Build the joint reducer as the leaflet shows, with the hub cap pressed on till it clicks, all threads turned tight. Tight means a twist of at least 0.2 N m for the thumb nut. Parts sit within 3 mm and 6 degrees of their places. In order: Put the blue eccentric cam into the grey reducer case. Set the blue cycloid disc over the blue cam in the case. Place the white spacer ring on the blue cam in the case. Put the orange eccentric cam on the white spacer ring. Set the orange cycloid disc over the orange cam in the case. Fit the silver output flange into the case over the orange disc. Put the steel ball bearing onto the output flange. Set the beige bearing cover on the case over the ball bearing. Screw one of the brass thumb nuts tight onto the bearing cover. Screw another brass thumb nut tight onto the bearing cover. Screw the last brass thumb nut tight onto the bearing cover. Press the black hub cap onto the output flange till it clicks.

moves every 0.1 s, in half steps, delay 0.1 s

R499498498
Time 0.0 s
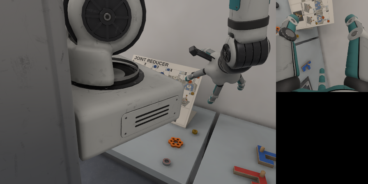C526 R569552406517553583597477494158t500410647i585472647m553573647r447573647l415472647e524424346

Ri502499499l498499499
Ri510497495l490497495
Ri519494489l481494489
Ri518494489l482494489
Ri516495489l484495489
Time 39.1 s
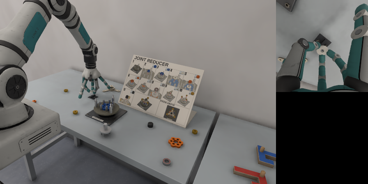C526 R438626519501600500429500571024t500481645i599468640m512517645r489516646l400468640e421499441

R502482499i493502504
R502492499
Ri496501502m493488493r508488493l499500499
Ri496501502
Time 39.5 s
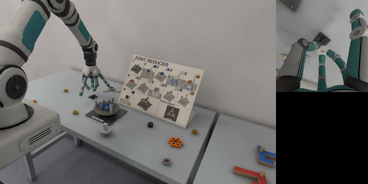C526 R439624519501600500429500571024t500481645i593469643m512517645r489516646l403469642e421498441

R500496497i496501502
R500482494503500500500l497499498
R502464490509498498500
R506446479525498495500r507488493
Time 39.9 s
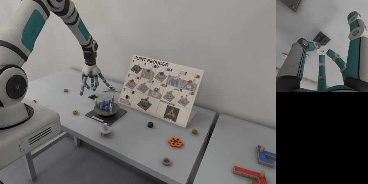C526 R439621519501600503429499571024t500481645i590470645m512517645r489516646l404469643e421495438

R510436463539500491500
R515440443545500488500
R519452429544502487500
R523466413532504489500
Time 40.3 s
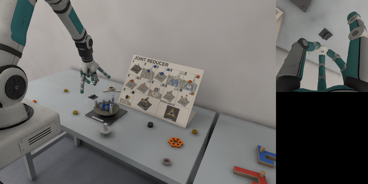C526 R442609509510594534429483568024t500481645i590470645m512517645r488516646l403469642e418479416

R528474396518504490500
R535484390503506495500
R542494392492508499500
R549498409475512505500
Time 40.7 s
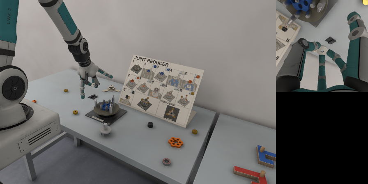C526 R451605483515592537432483571024t500481645i590470645m512517645r488516646l403469642e416472399

R559500430462514514500
R571506456454514520500
R572516474454514523500
R555538488464510517500
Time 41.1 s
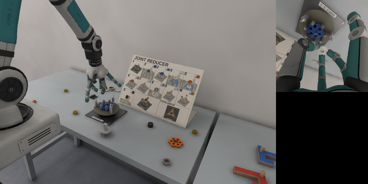C526 R463607474505599509440496580024t500481645i590470645m512517645r488516646l403469642e424474404

R532554494479506510500
R513550497
R505536496
R500518497
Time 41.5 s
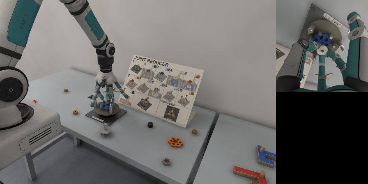C526 R467617474501600500442501581024t500481645i590470645m512517645r488516646l403469642e431480414

R500504497
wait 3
R502500499
R502504499
R502506499
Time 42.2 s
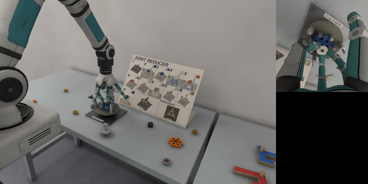C526 R467618474501600500442501581024t500481645i590470645m512517645r488516646l403469642e431481415

R502506499
R502506499
R499506498
R499506498
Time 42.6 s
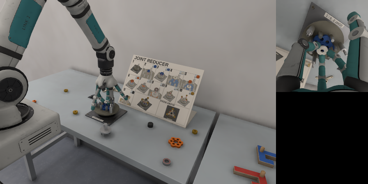C526 R467620474501600500442501581024t500481645i590470645m512517645r488516646l403469642e432482416

R500506497
R500506497
R500506497
R500504497
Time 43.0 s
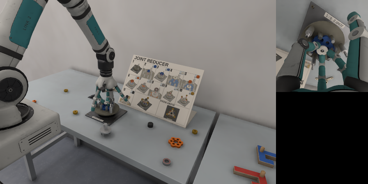C526 R467622474501600500442501581024t500481645i590470645m512517645r488516646l403469642e432482417

hold
hold
Rt500508496m496494497r503494497l499499499
Rt500499500m500499500r500499500l499500500
Rm501500500r500501500
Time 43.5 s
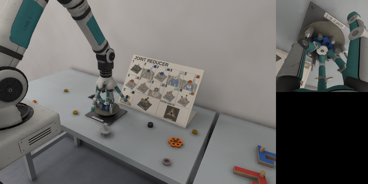C526 R467622474501600500442501581025t500479646i590470645m512517645r489516646l403469642e432482417

Rm501501500r499501500
Rt500500499m501501500r499501500
Rt500499499i501500499m501502500r498502500
Rt500497499m503503500r497503500
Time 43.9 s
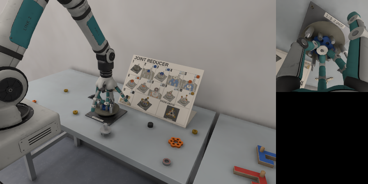C526 R467622474501600500442501581028t500478646i590470645m512518645r489517646l402469641e432482417

Rm503503500r496503500
Rt500499500m504503500r496503500l501500500
Rr495503501
R500496497l501500501
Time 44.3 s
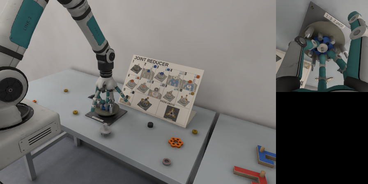C526 R467622474501600500442501581032t500476645i591470644m513520644r488519644l403469642e432482417

R500490497m504502502r495503502l501500501
R502482499
R502474499r496501502l499500499
R500470497m500499500r498500501
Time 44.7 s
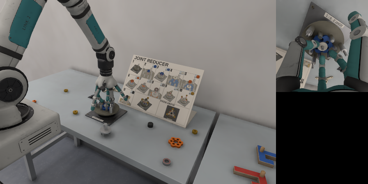C526 R467619474501600500442501581037t500476645i591470644m517522646r483522646l404469642e431481415

R500472497t500499501i508497496m498499500r501499500l492497494
R500480497t500498501i512496493l489496492
Ri516495490m499500501l488496491
Ri514496490r501500500l491497493
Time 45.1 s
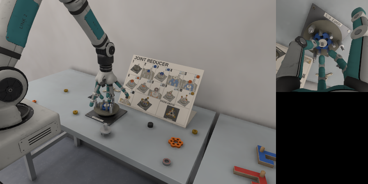C526 R467615474501600500442501581036t500474646i602467638m515521646r484521646l393465635e430479413

Ri510497492l495498495
Ri506498495l497499497
R496490498t500503500i504499497m498497500r502498500l497499497
R492474499502498499500t500503499i501500499m498497499r502498499l497499497
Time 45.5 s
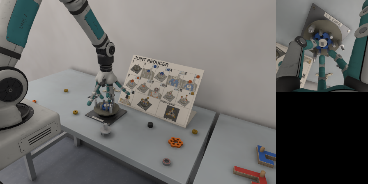C526 R467613474501600500442501581034t500475646i613463629m515520647r485521647l390464632e429479412

R470470504509492495500t500511495i498501502m494491495r506492496l499500499
R434478508522484489500t500501500i501500499m499499500r501498500l497499497
R408488512536480483500t500504499i501499498m497496499r502497499l498499498
R404496510544478481500t500495503i503499497m502503502r498503502l496499496
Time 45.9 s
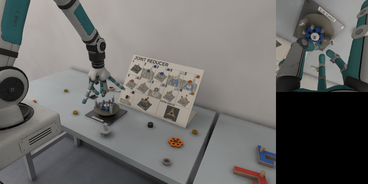C526 R454610477508598516434494575025t500480645i610465632m512517645r488517645l391464632e420474403

R398500510538476486500t500497502i504499496m502502501r499502501
R388500513522474495500i502499498
R382498518510470499500i504499496l498499498
R380498522504470502500
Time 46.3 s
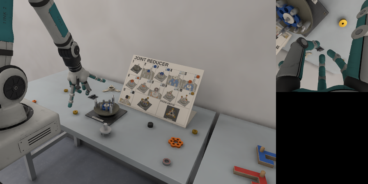C526 R431609480509593536420486558030t500477647i610464632m513518646r487519646l391465633e412471397

R378500526501470504500
R379500531501470504500l496499496
R379500533501472504500
R381498535503472503500
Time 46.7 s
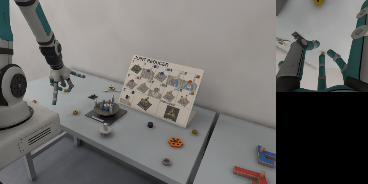C526 R404610487500593538409484539030t500477647i610465632m513518646r487519646l391464632e406472400

R381500535503474503500l498499498
R379502533501476504500
R385510531487478500500
R398518528468480496500l496499496
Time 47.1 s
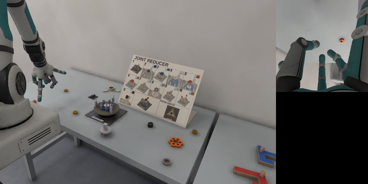C526 R376611495493595531403486521030t500477647i610465632m514518646r487519646l391464632e399475408

R413532524455484490500
R426552518454486489500
R448560510464490491500l497499498
R474552503481496495500
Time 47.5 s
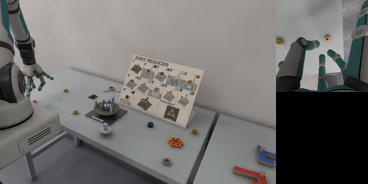C526 R362621498499600503401499515030t500477647i610465632m514518646r487519646l390464632e388487427

R492532499493498498500l497499497
R500512497
hold
hold
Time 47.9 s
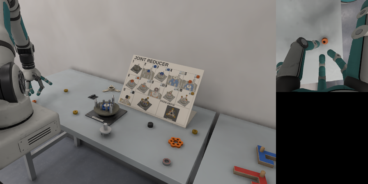C526 R361626498500600500401500514030t500477647i610465632m514518646r487519646l387463629e387490430

hold
R499508496
R498518491500502500500
R497528487
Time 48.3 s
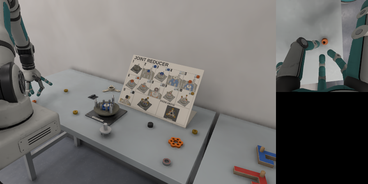C526 R361628497500600500401500515030t500477647i610465632m514518646r487519646l387463629e386491431

R497530487501502502500
R498528488
R501520492
R502516496
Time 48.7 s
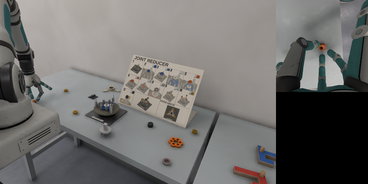C526 R360635495499600500401499516030t500477647i610465632m514518646r487519646l387463629e385494433

R500512497
R500506497
hold
hold
Rt500503500i503499497m498498500r501498500
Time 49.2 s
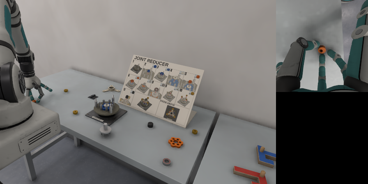C526 R360636495500600500401500516030t500477647i610465632m513518646r487519646l387463629e384494434

Rt500505500m497497500r502497500
Rm497497500
Rt500505500m497496500r502496500
Rm498496500r502496500
Rm498497500r502496500
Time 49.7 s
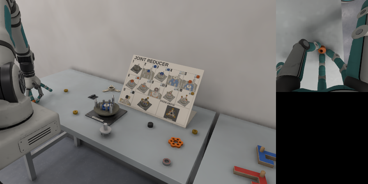C526 R360636495500600500401500516021t500483647i611464631m510515647r489515646l387463629e384494434

Rt500508495i501499499m496494496r504495496l502501502
R502502499t500516490i498500501m492488492r508489492l506502505
R502498499t500519488i495501504m490487490r509488491
R502488499i494502505l506502505
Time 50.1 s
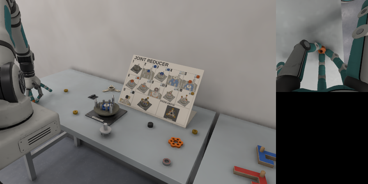C526 R360636495500600500401500516016t500485645i609464632m510513646r490513645l390465632e384495434

R500474497t500518488i494502505m490486489r510487490l506502505
R500462497i494502505l506502505
R500458497i494502504r511487490l506502504
R502464499t500519488i495502504m489485489r511486490l506502504
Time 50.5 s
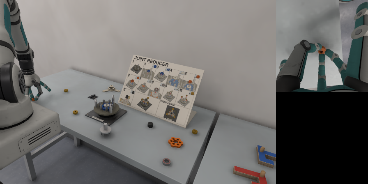C526 R360629495499600500401499516016t500486645i602467639m510513645r490513645l398467638e386491431

R502476499t500520487i497501502m488485488r512486489l507502504
R500488497i497501502l507502504
Ri499500500l507502504
Ri502499499m487484488l506502503
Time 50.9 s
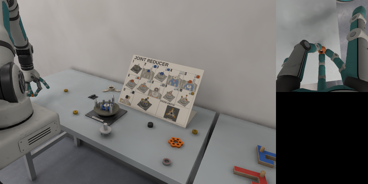C526 R360626495499600500401499516015t500486645i595469643m510513645r490513645l406470643e386489429

hold
R502488499502502499500
R504472499503506500500l502501501
R516452494512512505500
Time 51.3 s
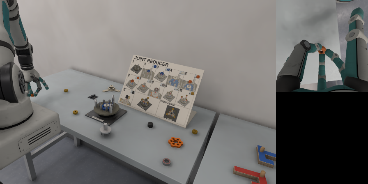C526 R361624495500600501402499518015t500486645i597468642m510513645r490513645l410471644e387488428

R538436489527520511500
R560434484538526515500
R574450480544532518500
R589468475537540516500
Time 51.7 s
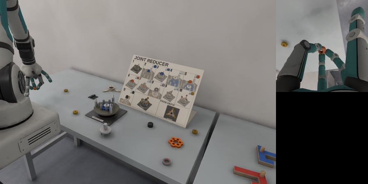C526 R370612494493597523406485531015t500486645i598468642m509513645r490513645l411471645e397476410

R603480471520548515500
R612488469506556513500
R616494468499560511500
R617498465496562511500
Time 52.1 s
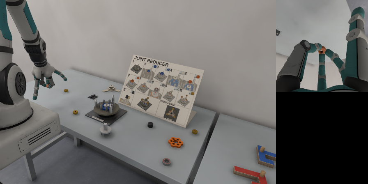C526 R393608488495592539427470561015t500486645i598468642m509513645r490513645l411471645e405471399

R619500465495564512500
R621500469495564512500
R620500472497566513500
R621498477499566511500t500519488m487485488r513486489
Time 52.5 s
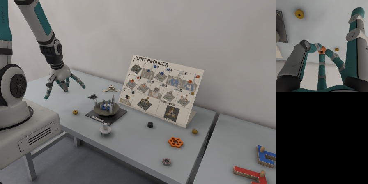C526 R418608481504593537467467588015t500486645i598468642m509513645r490513645l411471645e410470395

R622498481499564511500
R618498485489560512500
R609498487473552515500
R605500488460546518500
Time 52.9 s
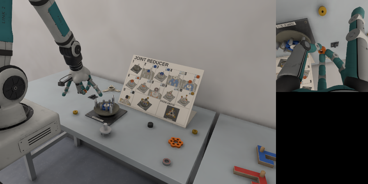C526 R446608477509597525518474595015t500486645i598468642m509513645r491514645l411471645e416472399

R603502489457544520500
R589512488467536517500r511485489
R562530490481524508500
R532536491491512502500
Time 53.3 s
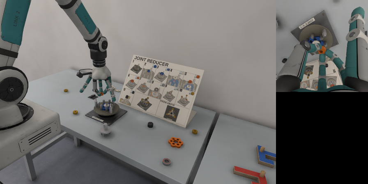C526 R465612474500600500544500590015t500486645i598468642m508513645r491514645l411471645e428478411

R512532495
R503520497
R500508497
hold
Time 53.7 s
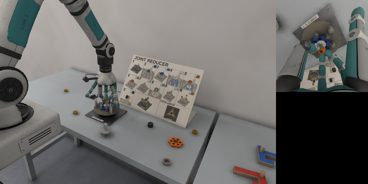C526 R466617474500600499546501589015t500485645i598468642m508513645r491514645l411471645e430480414

hold
Rt500519488m489485488r510485489
R502500499
R500502500503496500500
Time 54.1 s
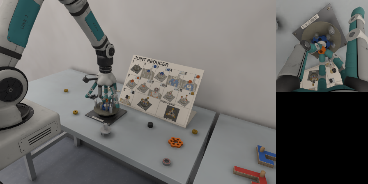C526 R466617474500600499546501589015t500485645i598468642m508513645r490513645l411471645e430480414

R499504498503494500500
R500506497
R500508497
R502508499
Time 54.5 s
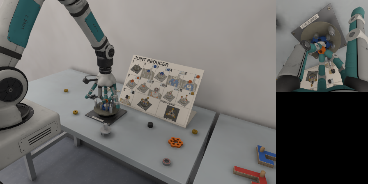C526 R466618474500600500543500590015t500485645i598468642m508513645r490513645l411471645e431481415

R500508497
R500508497
R500508497t500520487m491485490
R502508499
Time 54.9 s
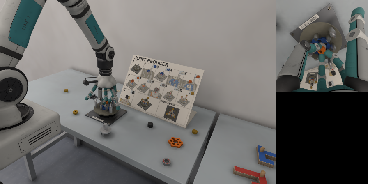C526 R466621474500600500543500590015t500485645i598468642m508513645r490513645l411471645e432482416

Rr512485488
R500502497
hold
hold
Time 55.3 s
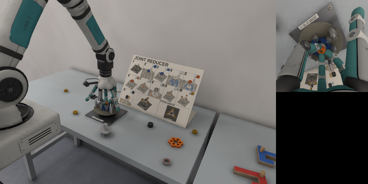C526 R466622474500600500543500590015t500485645i598468642m509513645r490513645l411471645e432482416

hold
Rt500510494i501500499m494492495r506492495
Rt500501500i501500500m499500500r500499500
Rt500499500m500501500r500501500
Rr500501500
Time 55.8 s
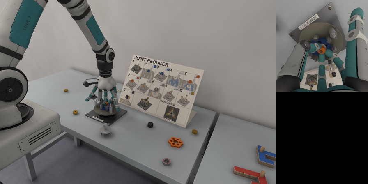C526 R466622474500600500543500590018t500483646i597468642m509514646r489514646l411471645e432482416

Rt500500499m501500499r500501499
Rt500499499i499500501m501500499
Rt500498499m501501499r499501499
Ri499500501
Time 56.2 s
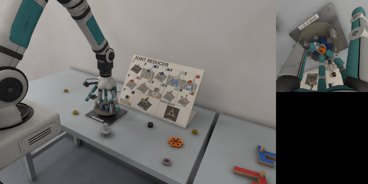C526 R466622474500600500543500590021t500482645i598468642m511514645r489515645l411471645e432482416

R500494497t500499500i501500500
R500488497t500498501i507498495m501502501r499501501l489496494
R500482497t500498501r499501501l485495491
R499474498t500498501i508498494m502502501r499502501l482494488
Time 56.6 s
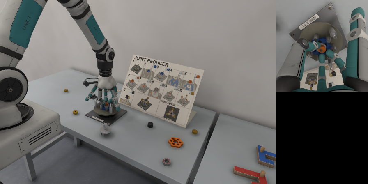C526 R466620474500600500543500590024t500480646i600467640m511516645r488516645l406470643e431481415

R500470500i507498495m501502501r499501501l488496491
R502472499t500499501i506498495m501501501l491497493
R500480497i506498494r500501501l494498495
hold
